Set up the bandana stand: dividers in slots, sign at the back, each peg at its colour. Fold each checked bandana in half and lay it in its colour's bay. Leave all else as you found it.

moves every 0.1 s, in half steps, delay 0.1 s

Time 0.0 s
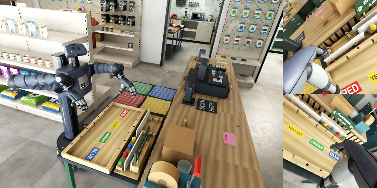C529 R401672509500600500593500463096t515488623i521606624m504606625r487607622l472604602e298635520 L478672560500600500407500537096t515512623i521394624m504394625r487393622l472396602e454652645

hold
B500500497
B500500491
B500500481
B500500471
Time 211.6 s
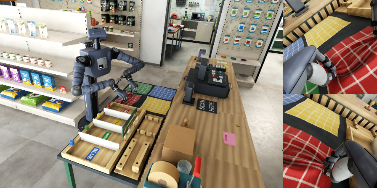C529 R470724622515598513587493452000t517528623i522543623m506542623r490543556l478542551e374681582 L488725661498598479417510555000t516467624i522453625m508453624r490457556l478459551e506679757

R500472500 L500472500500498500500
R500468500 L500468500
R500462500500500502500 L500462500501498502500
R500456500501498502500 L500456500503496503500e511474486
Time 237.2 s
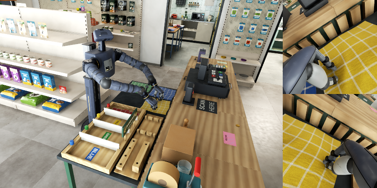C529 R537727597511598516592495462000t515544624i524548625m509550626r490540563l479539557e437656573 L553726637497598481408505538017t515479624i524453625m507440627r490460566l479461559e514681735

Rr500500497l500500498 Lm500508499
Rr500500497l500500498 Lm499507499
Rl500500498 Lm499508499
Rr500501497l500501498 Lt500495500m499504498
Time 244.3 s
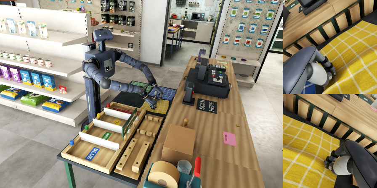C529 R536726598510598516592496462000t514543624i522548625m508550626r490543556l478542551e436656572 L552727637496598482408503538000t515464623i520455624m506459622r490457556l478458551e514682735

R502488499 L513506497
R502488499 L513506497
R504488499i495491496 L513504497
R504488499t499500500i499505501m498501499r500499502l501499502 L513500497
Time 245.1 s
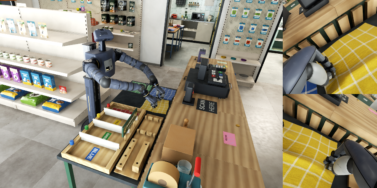C529 R537721598510598516592497462000t514541625i523548625m506551626r490541562l479540556e436653572 L556725636496598482407503538000t516464623i520455624m506459622r490457556l478458551e515680733

R502488500t501504499i501502500l500500502e500490500 L486470505
R502490499t502506499i500501500m500498499r500500499l501500500 L488472505i501506497m499500498
R502492499r500501498l500500499 L489478504
R500494500t501504498i501502500l500500498 L493486503i500506497
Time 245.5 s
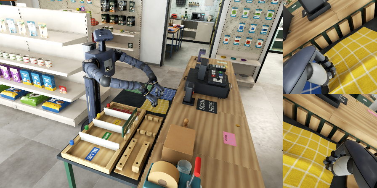C529 R537719598510598516592497462000t514542624i523548625m506551625r490540564l479539558e436651572 L553719637496598482407503538000t516462623i522454624m506457622r490457556l478458551e516679735

Rl500500499 Lt500494498i499503498m500499500r499499498l500499499
L500500500t499504501i500499501m501495503
Lt499505501i501498501r500500501l500500501
Rt501505499m500498499 Lt499505501
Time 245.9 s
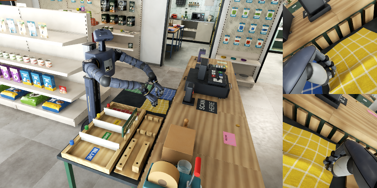C529 R537718598510598516592497462000t514542624i524548625m506551625r490541562l478540556e436651572 L552718637496598482407503538000t516463623i523451625m506454623r490457554l478457550e516678735

Rr500500499l500500499 Lt499507502i501492502m500501498
Lt500516503i501473505m499509485r500501502l501501501
Rt501503499 Lt500530503i497454503m499510466l501500501
Ri501503501l501500500 Lt500540499i492452498m500503459r500501505l501502505
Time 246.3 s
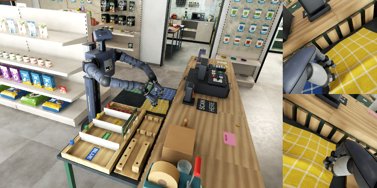C529 R537718598510598516592497462000t514542624i524548625m506551625r490541562l478540556e436651572 L552718637496598482407503538012t515475626i524437629m505459614r490458557l478459552e516678735

R500500500r500500501l501500501 Lm501495468r500501508l501502507
Ri501502500 Lt500518496i494483495r500501507
Rt501504499i500501500 Ll500501504
hold
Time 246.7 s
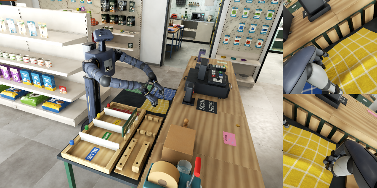C529 R537718597510598516592497462000t514542624i524548625m506551625r490541562l479540556e436651572 L552718637496598482407503538068t515511623i515398625m506457575r490459565l479461558e516678735

hold
Rt501503498 Li500497499
Ri501502500
hold
Rt501501500i502507502m500497498
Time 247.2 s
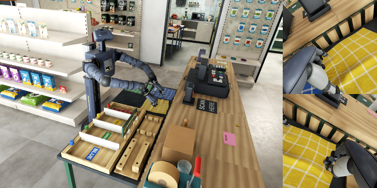C529 R537718598510598516592497462000t514541623i524548625m506551625r490541562l479540557e436651572 L552718637496598482407503538071t515512623i515396624m506457575r490459566l479461560e516678735

Rt501490503i503523505m499491489
Rt499468504i500540504m498487471r500499501l500500501
Rt498460501i493550498m499492459r500500502l500500502
Rt501464498m501501465r500499503
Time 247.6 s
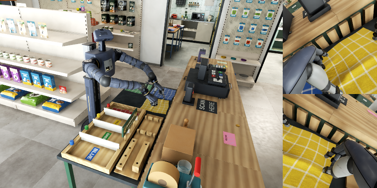C529 R537718598510598516592497462021t514522628i526577630m504538604r490541563l479539557e436651572 L552718637496598482407503538071t515512623i515396624m506457575r490459566l479461560e516678735

Rt501472495i493520495m501506480r500500502l500500502
Rt501484496i496508497m501504492r500500502
Rm501502497
hold
